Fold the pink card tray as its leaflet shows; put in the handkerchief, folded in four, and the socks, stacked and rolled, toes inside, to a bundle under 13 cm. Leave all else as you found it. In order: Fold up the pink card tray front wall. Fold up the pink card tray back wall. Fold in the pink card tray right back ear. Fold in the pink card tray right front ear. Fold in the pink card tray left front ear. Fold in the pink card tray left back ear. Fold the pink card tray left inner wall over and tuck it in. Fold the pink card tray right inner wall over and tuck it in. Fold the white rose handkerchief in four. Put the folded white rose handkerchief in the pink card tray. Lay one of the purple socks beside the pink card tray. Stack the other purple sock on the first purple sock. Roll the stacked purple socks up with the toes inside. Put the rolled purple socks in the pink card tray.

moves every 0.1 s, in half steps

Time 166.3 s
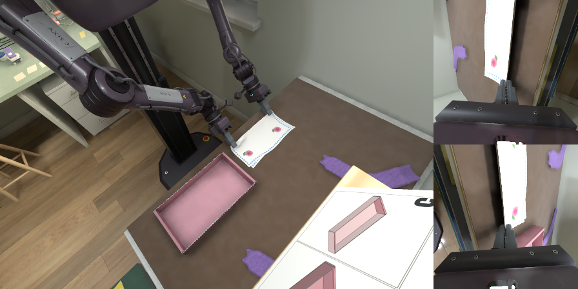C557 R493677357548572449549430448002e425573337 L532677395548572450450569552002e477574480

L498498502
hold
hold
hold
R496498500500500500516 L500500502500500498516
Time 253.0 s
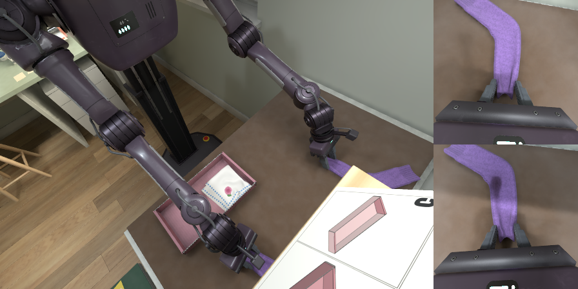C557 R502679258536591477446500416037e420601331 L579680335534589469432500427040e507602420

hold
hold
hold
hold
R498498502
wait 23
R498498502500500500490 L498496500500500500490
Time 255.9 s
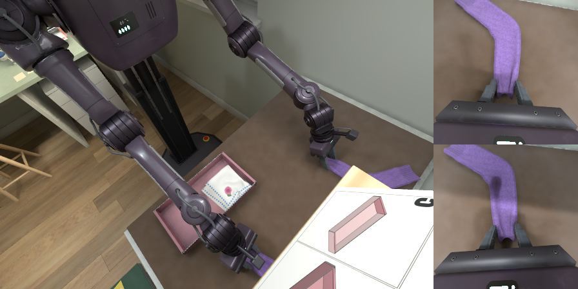C557 R502679258536591477446500416040e420601331 L579680335534589469432500427040e507602420

R498498502500500500490 L498496500500500500490
R498496502500500500490 L498498500500500500490
L498498502
R498498502500500500496 L498496502500500498490
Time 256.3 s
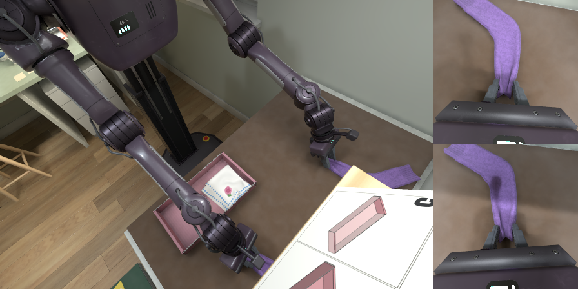C557 R502679258535591477446500416030e420601331 L579679334534589469432500427030e507602420

hold
R498498502500500500497 L498498502500500500497
R496498502
hold
hold
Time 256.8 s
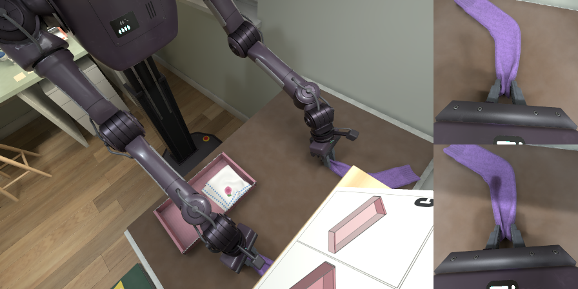C557 R502679258535591477446500416023e420601331 L579679335535589469432501427023e507602420

R498498502500500500490 L496498502498500500490
R498498502500500500490 L496498502498500500490
R498496502500500498494 L498498502500500500494
R496498502500500498494 L498498502500500500494
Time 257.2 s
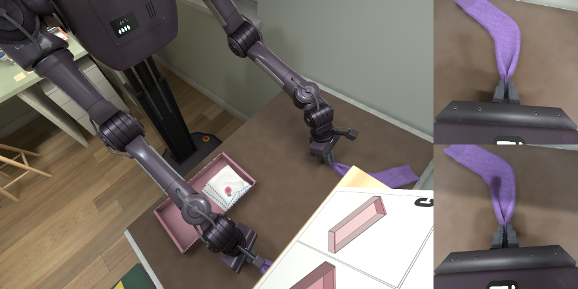C557 R502679258536591477446500416006e420601331 L579679335534588468432500427006e507602420

R496498502500500500500
hold
hold
L498496502500500500490
hold
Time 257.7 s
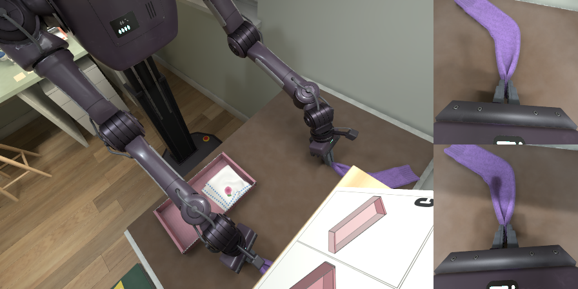C557 R502679258536591477446500416006e420601331 L579679335534588468432500427006e507603420

L498498500
hold
hold
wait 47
R496496502
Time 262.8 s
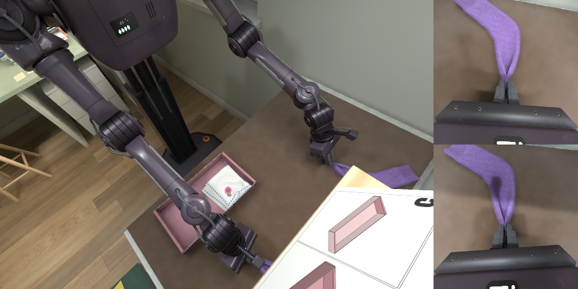C557 R502679258536591477446500416006e420601331 L579679335534588468432500427005e507602420

hold
hold
L496498504
R496488502498500498500 L492496514502502500500
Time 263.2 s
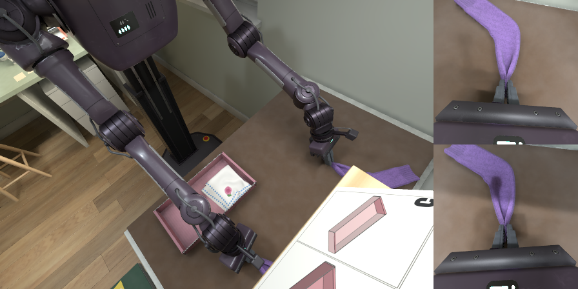C557 R502679258536591477446500416006e420601331 L578679335534588468432500427005e507603420

R494478504 L487492526504504502500
R494472508498498496500 L483492535504506504500
R494466508496496494500 L481490543504506504500
R492460508496496494500 L476490553506506506500e497508538
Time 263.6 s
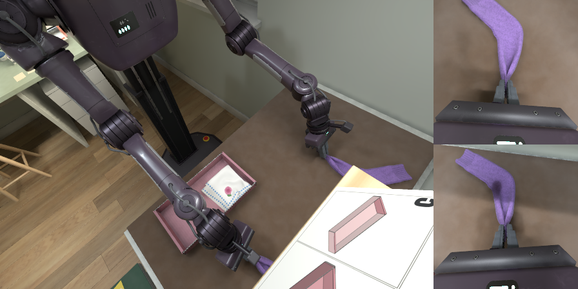C557 R501672259539589476448500415006e416605335 L575678343530590470429501430005e505605428

R492454508496496494500 L472492559508506508500
R492452508496496492500 L470494561508502508500
R492452508494496492500 L468496561510500508500
R494452510494496492500 L466498561510496508500
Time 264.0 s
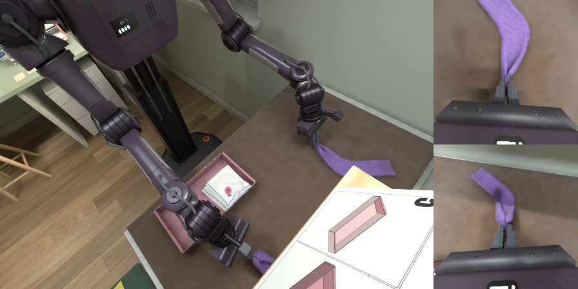C557 R499661261545585473450499413006e412608341 L568677357524594476428501431005e501608437

R496452512494496490500 L460500559510492510500
R496452510494496490500 L454500553510490510500
R496452512496496490500 L450500546508488508500
R498452512496496490500 L443500538508484508500
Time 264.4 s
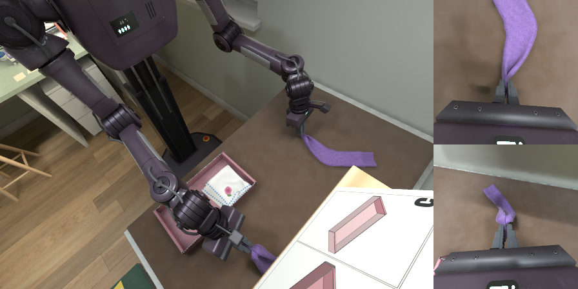C557 R499651264552580472453500412006e410610346 L558677368519597483434500425005e493611443

R498452512494496490500 L439500530508482508500
R500452512494496490500 L435500520506480506500
R500452510496496490500 L434500512504478506500
R500452512496494492500e500502504 L432500506504480506500
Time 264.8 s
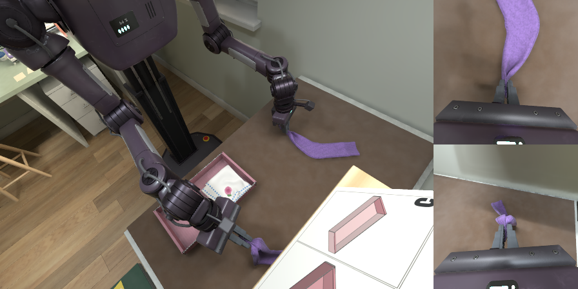C557 R499640266559575471456500410006e410611351 L544677372516598490447500415005e482613446

R500452512496494492500e492502496 L432500502504480506500
R500452510496496492500e494502496 L432500496504480506500
R502452512496496490500e496500498 L432498492504480506500
R504452514496494490500e498500498 L432500490504480506500
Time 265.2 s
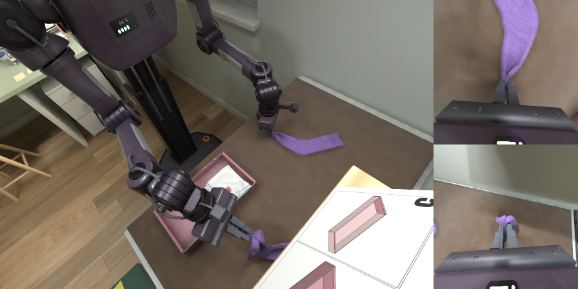C557 R500630269565570471459500409006e409612351 L529677371513599495460500408005e475614448

R503452516496494492500e506498500 L434500488504480506500
R503452516496496492500e508498502 L434500486502482508500
R503452516496494492500e506498496 L435500482502484508500
R503452518496494492500e504498492 L435504478502486506500
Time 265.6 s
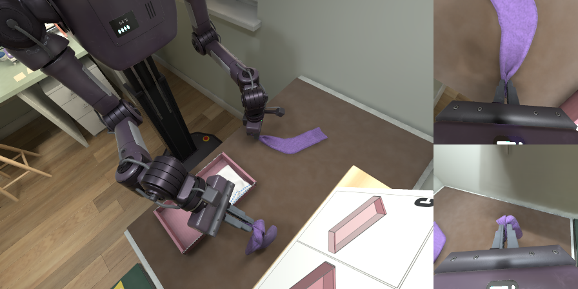C557 R501619272570565471463499407006e409611352 L514678367508600498473501404005e470615448

R503454518496494490500e502498492 L437504476502488506500
R505454522498494490500e502498490 L439504474502488508500
R505454522498494490500e502498490 L439504472502490508500
R505454524496494492500e508496496 L447504476500494506500
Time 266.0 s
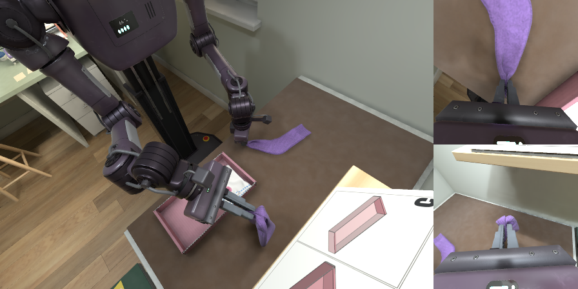C557 R502609277576559473467500406006e409611350 L501679361502600500481501402005e468615445

R505456524496494492500e508496496 L455504478500496504500
R507460522498494492500e504498488 L465504483500496504500
R505468520498494492500e504498490 L472504487
R503474516498496494500e502498494 L484504493500498502500
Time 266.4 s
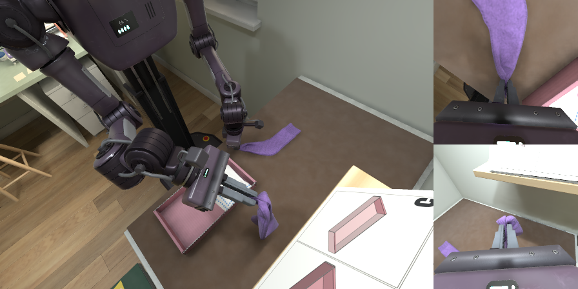C557 R503601281580554475470500404006e410611350 L494680358501600500483500401005e468615443

R502480512498496496500e500498492
R500488508e500498492 L498502502
hold
hold
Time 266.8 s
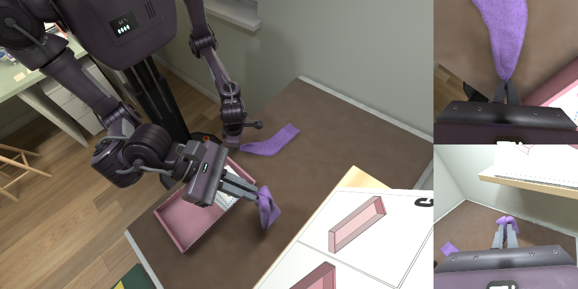C557 R504599282581553476472499404006e410611349 L494680358500600500484500401005e468615443

hold
hold
hold
hold
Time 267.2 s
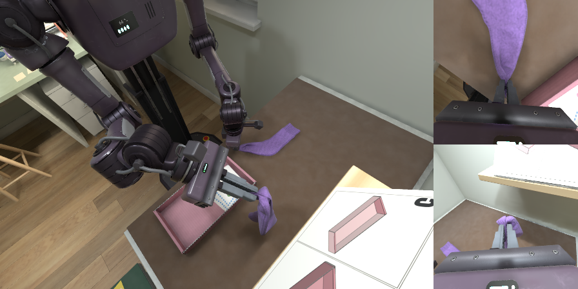C557 R504599282581553476472499404006e410611349 L494680358500600500484500401005e468615443

hold
hold
hold
hold
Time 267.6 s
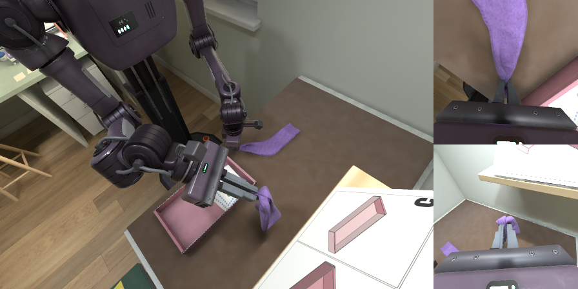C557 R504599282581553476472499404006e410611349 L494680358500600500484500401005e468615443

hold
hold
hold
hold
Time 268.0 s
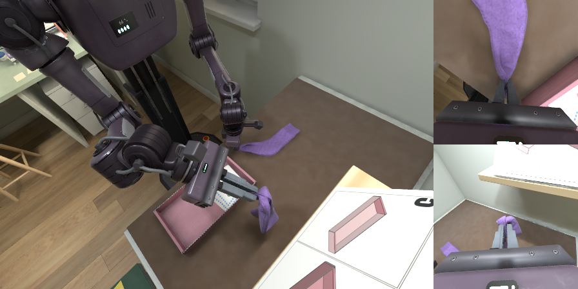C557 R504599282581553476472499404006e410611349 L494680358500600500484500401005e468615443

hold
hold
hold
hold
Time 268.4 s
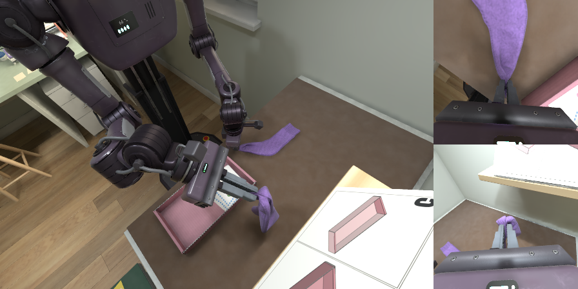C557 R504599282581553476472499404006e410611349 L494680358500600500484500401005e468615443

hold
hold
hold
hold
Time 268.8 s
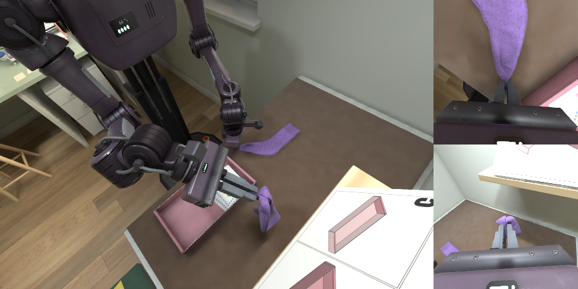C557 R504599282581553476472499404006e410611349 L494680358500600500484500401005e468615443

hold
hold
hold
hold
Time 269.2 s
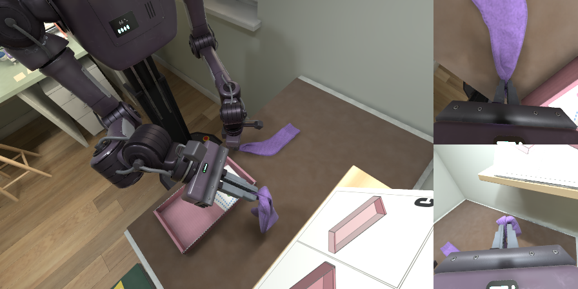C557 R504599282581553476472499404006e410611349 L494680358500600500484500401005e468615443

hold
hold
hold
hold
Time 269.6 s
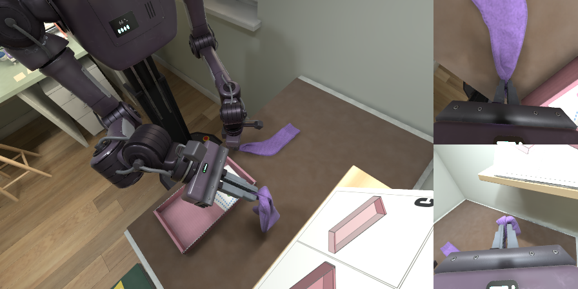C557 R504599282581553476472499404006e410611349 L494680358500600500484500401005e468615443

hold
hold
hold
hold
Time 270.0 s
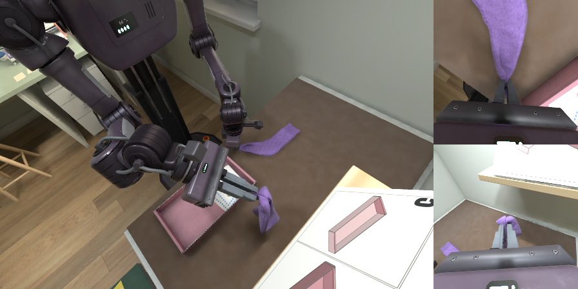C557 R504599282581553476472499404006e410611349 L494680357500600500484500401005e468615443

hold
hold
hold
hold
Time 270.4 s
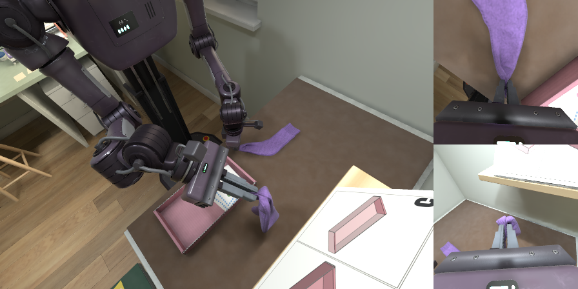C557 R504599282581553476472499404006e410611349 L493680357500600500484500401005e468615443

L498502502500500500540
L498502502500500500540
L500502502500500500540
L500502502500500500540
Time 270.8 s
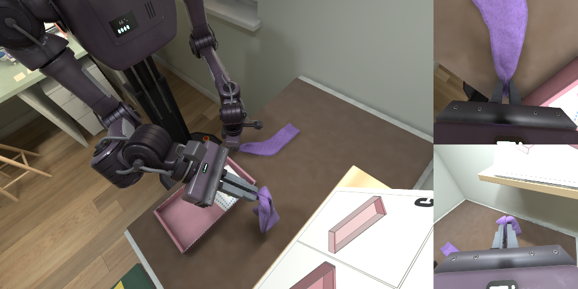C557 R504599282581553476472499404006e410611349 L493680357500600501484501401019e468615443

L500500502500500500540
L500498502500502500540
L500498502500502500540
L500500502500500500540
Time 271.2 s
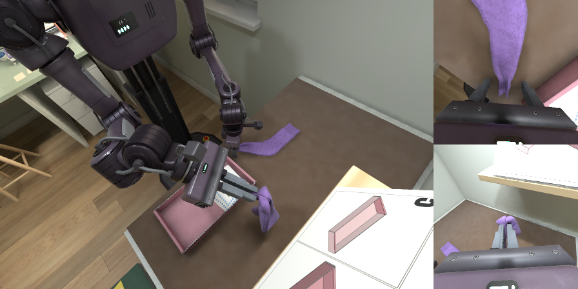C557 R504599282581553476472499404006e410611349 L493680358500600501483501401077e468615443

R500498502 L500500502500500500540
hold
hold
hold
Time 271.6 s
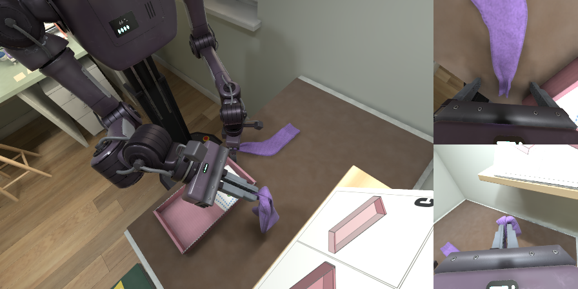C557 R504599282581553476472499404006e410611349 L494680358500600501483501401109e468615443

hold
hold
hold
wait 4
Le490500502
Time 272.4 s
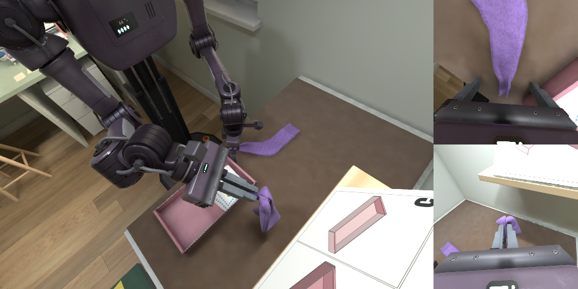C557 R504599282581553476472499404006e410611349 L494680357500600501483501401109e468615443

hold
L496492504498496502500
L498480502498492504500
L502468502498488506500
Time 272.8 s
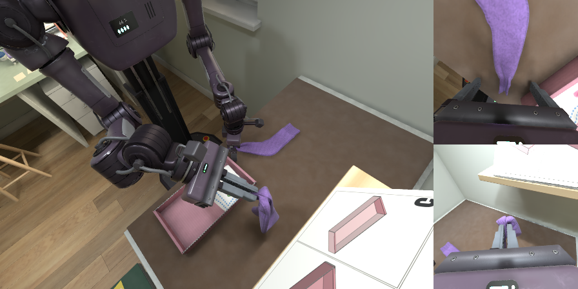C557 R504599282581553476472499404006e410611349 L493677358498600500487499401109e465615443

L508456506498484510500
R502498504 L520448513498482512500
R506496510 L537448519498480512500
R513498516500498500500 L551456526498480512500
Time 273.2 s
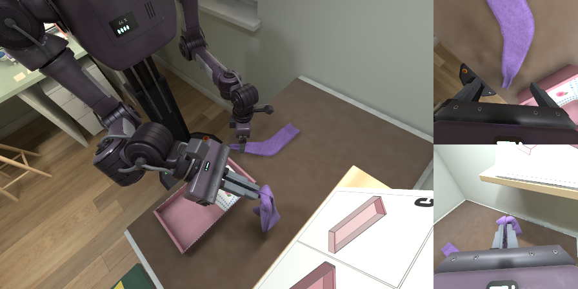C557 R505599283581553476472500404006e410611349 L500666361489599496502497400109e458615440

R519498523 L559466530496480510500
R525496527500498500500 L565474532496482510500
R527496533500498500500 L567482534498482510500e511500462
R531496537500496500500 L567488532498484510500e527502467
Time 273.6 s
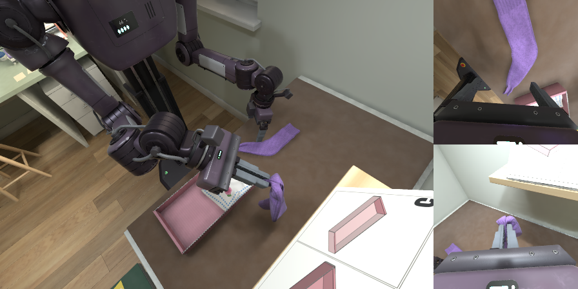C557 R511599289582553478474500404006e410611350 L515661368482598491517494402109e456614432

R535496543 L567492532498484510500e533502469
R539496545500498498500 L569494534498484508500
R536496547500498498500 L569498534498484508500
R534496549500496500500 L567500534498484508500
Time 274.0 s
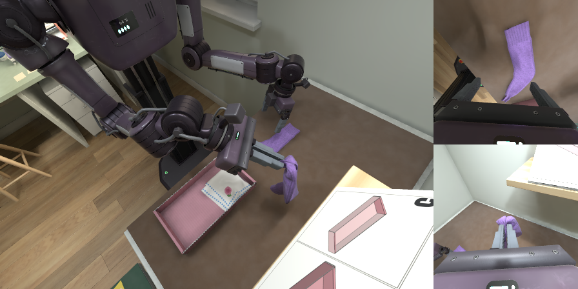C557 R520598299582553479476500403006e408611349 L531660375476596486529494405109e463614425

R534496547 L567500532498484508500
R536498549 L569500532498484510500
R534500549498498500500 L569502534498484510500
R532498549498496498500 L567504534498484508500
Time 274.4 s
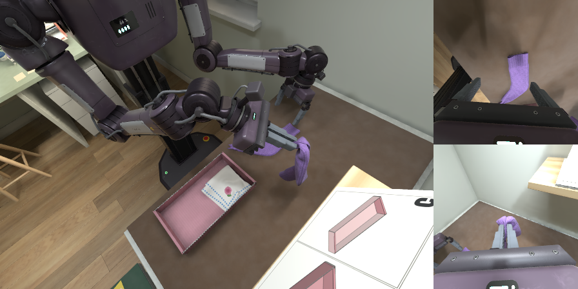C557 R528598310582553480477499403006e408611345 L547661382470593481541495409109e474613419

R530496549500496498500 L567504534498482508500
R530498551 L567506532498480510500
R530498551500498500500 L567508534498480512500
R528500551 L561508532498480512500
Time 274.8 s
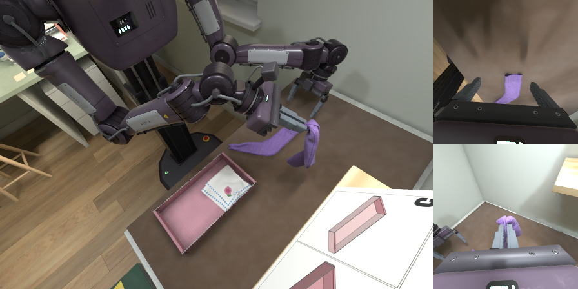C557 R536598321583553482479499402006e410609343 L562663390465590474555497417109e490609416

R528500551500498500500 L551508530498480510500
R526500553500496498500 L539508523498482508500
R524498553 L527508517498486506500
R522500553500498500500 L516506513498490504500
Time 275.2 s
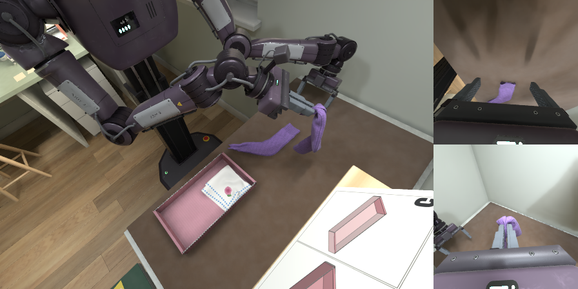C557 R542599332583553483481500402006e413608340 L570665394463587468564500424109e501604416

R522500553500496500500
R522502553
R522502555500498500500
R520504557500498500500 L498498500
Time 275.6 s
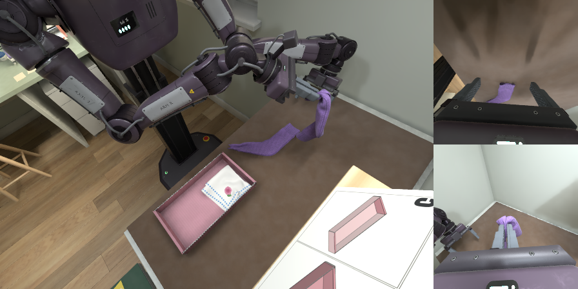C557 R549600345583553485483499401006e419605340 L571666395463587467566500425109e502604416

R518506557500498500500
R516506557500496500500
R514504556
R510506556500498500500
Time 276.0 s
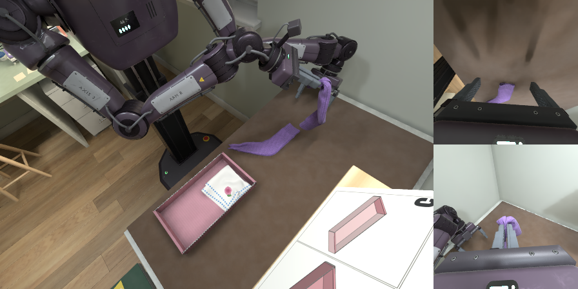C557 R552601356584553487485499401006e424603341 L571666395463587467566500425109e502604416

R508508558500496498500e524486499
R506510556e522484493
R502508550500496500500e520486499
R499506544e518486499
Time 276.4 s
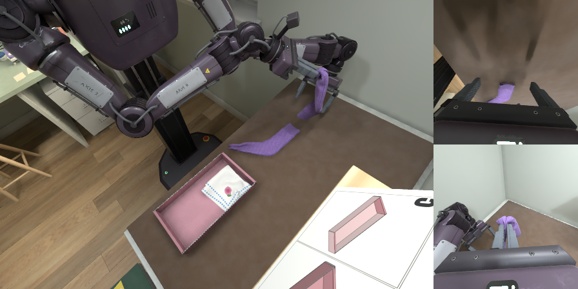C557 R555603369584553489487499401006e428600340 L571666395463587467566500425109e502604416

R497508536e514488496
R495508530500498500500e510494502
R495506524e506498506
R495502518500498500500
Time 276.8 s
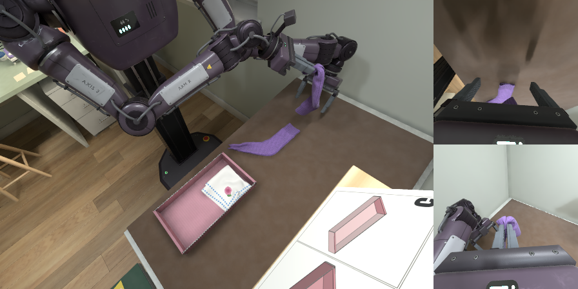C557 R554606376584553489488499401006e430598340 L571666395463587467566500425109e502604416

hold
hold
R496500500
hold
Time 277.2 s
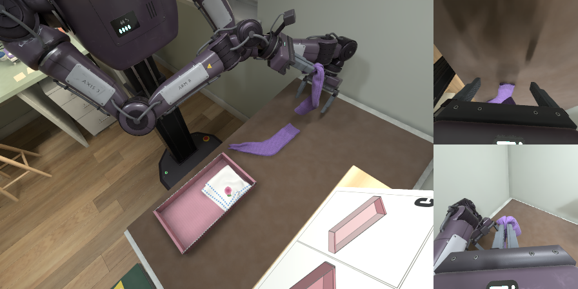C557 R554606377584553490488499401006e431598340 L571666395463587467566500425109e502604416

R496498500
hold
hold
R496498498
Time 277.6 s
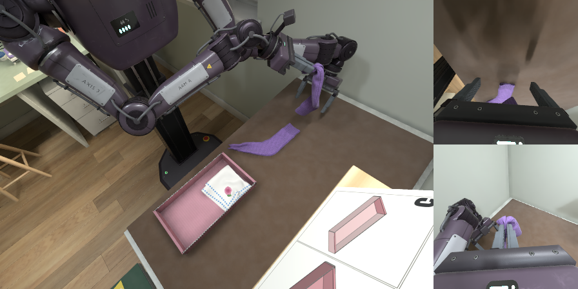C557 R554606376584553490489499401006e430598340 L571666395463587467566500425109e502604416

hold
hold
hold
hold
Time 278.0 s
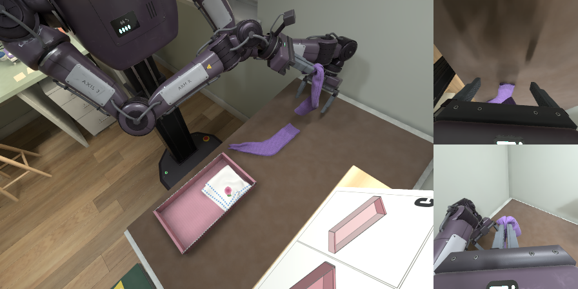C557 R554606376584553490489499401006e430598340 L571666395463587467566500425109e502604416

hold
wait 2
R498504500
R500514498
R502522498
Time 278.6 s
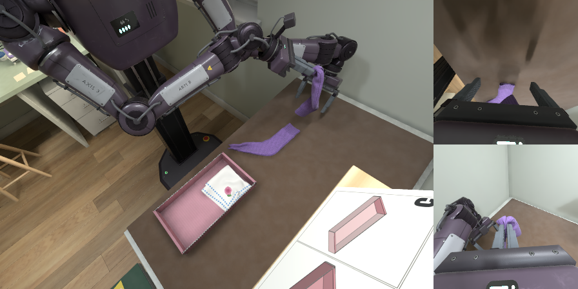C557 R555608376584553490488499401006e430598340 L571666395463587467566500425109e502604416

R504526496
R502530496500498500500
R500536494
R494536488502500502500
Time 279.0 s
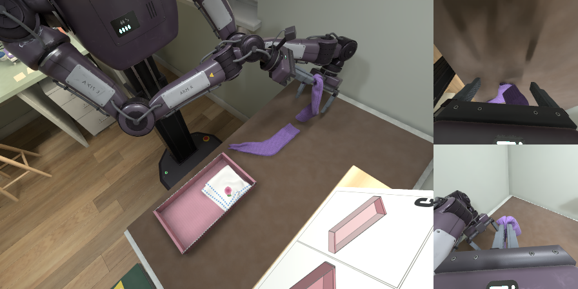C557 R556615375584553491489499401006e429599341 L571666395463587467566500425109e502604416

R487534484502502504500
R479530481500504506500
R473526481500504506500
R469522481502502506500
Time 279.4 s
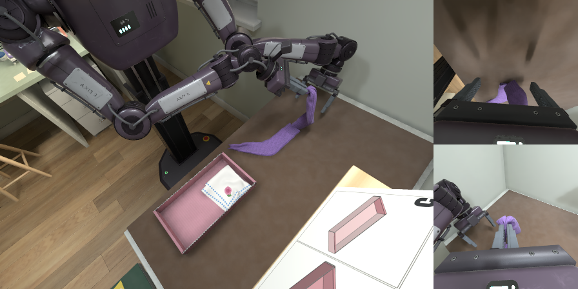C557 R551623371581557489487500401006e425601340 L571666395463587467566500425109e502604416

R465520479502504508500
R463516481500504508500
R463514481500504508500
R463516481502504508500
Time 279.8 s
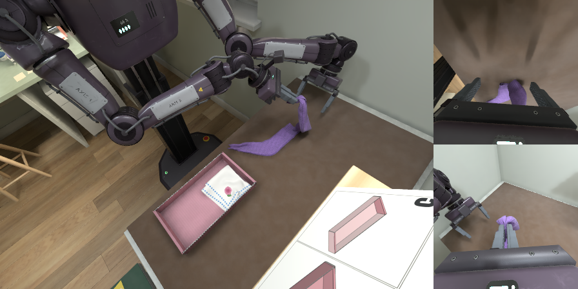C557 R544627366577563487484500401006e420604338 L571666395463587467566500425109e502604416

R462514485502502508500
R460514485502502510500
R460512485502502512500
R464510487502502510500
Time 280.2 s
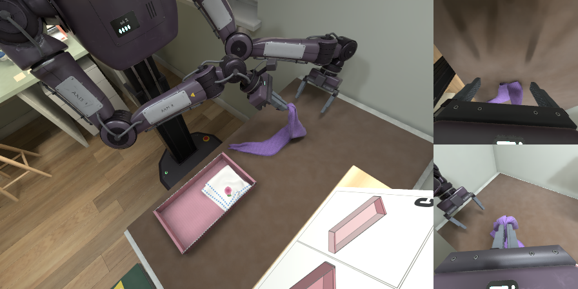C557 R536630363571569487483500402006e413607337 L571666395463587467566500425109e502604416

R468510491502502508500
R474508491502502506500
R480506493500500504500
R488500496500500502500
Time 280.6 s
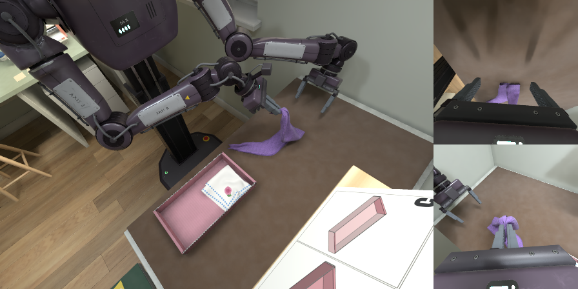C557 R531632361569572487482499402006e409608337 L571666395463587467566500425109e502604416

hold
hold
hold
hold
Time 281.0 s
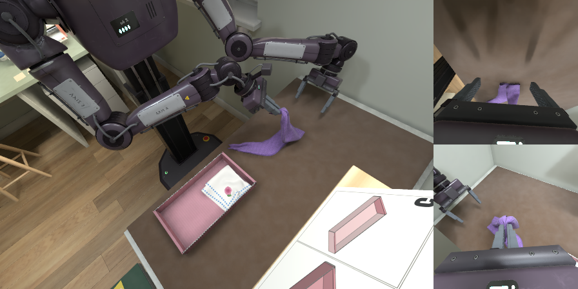C557 R531632361568572487482500402006e409608337 L571666395463587467566500425109e502604416

hold
hold
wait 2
R500494504
R506490506500498496500
